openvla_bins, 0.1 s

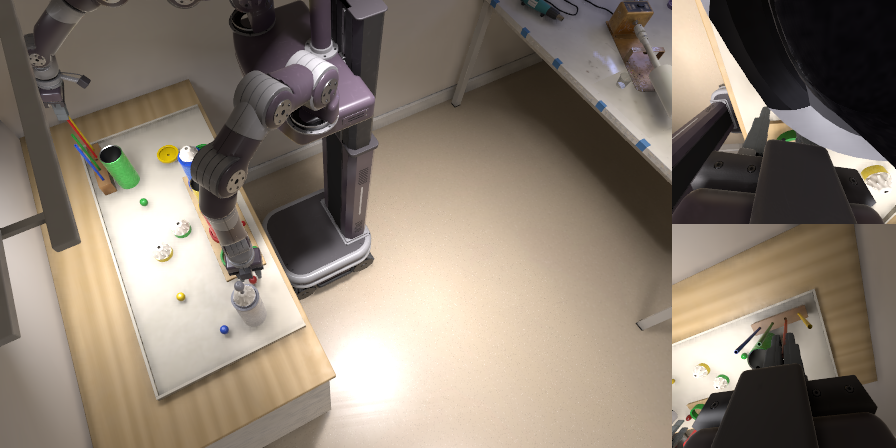R -801 -322 1326, -21 51 83, -30 -84 44, 7. L -250 147 1322, 0 46 89, -98 18 -9, 39. Base. Camera 2101, 0 -47 -88

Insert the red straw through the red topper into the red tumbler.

142 121 122 128 128 128 12 128 128 128 128 128 128 106 128 128 128
